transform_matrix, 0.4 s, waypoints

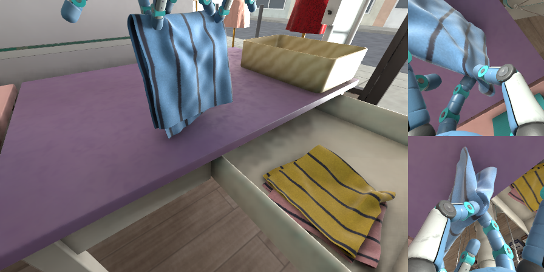R 546 -20 1002, -1 0 -100, -81 -58 0, 0, tips 0 -4 121, 95 0 109, 0 9 122, -95 0 109. L 448 67 1003, 1 0 -100, -82 -57 -1, 0, tips 0 5 121, 93 0 111, 0 -9 122, -95 0 110. Base. Head 0 38. Camera 163 0 1026, 79 0 -61, 0 -100 0
right matrix: 0.580 -0.814 -0.009 0.546 -0.814 -0.581 0.005 -0.020 -0.009 0.005 -1.000 1.002; gripper: 0.000; thumb: 0.000 -0.004 0.121; index: 0.095 0.000 0.109; middle: 0.000 0.009 0.122; ring: -0.095 0.000 0.109
left matrix: 0.574 -0.819 0.008 0.448 -0.819 -0.574 0.004 0.067 0.001 -0.009 -1.000 1.003; gripper: 0.000; thumb: 0.000 0.005 0.121; index: 0.093 0.000 0.111; middle: 0.000 -0.009 0.122; ring: -0.095 0.000 0.110
base: 0.000 0.000 0.000
head: -0.001 0.662

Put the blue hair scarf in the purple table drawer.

right matrix: 0.655 -0.755 -0.008 0.550 -0.755 -0.655 0.003 -0.018 -0.008 0.004 -1.000 1.002; thumb: 0.000 0.002 0.117; index: 0.096 0.000 0.110; middle: 0.000 -0.001 0.116; ring: -0.094 0.000 0.110
left matrix: 0.650 -0.760 0.005 0.443 -0.760 -0.650 0.006 0.060 -0.002 -0.008 -1.000 1.003; thumb: 0.000 -0.002 0.117; middle: 0.000 0.001 0.116
base: 0.000 0.000 0.001
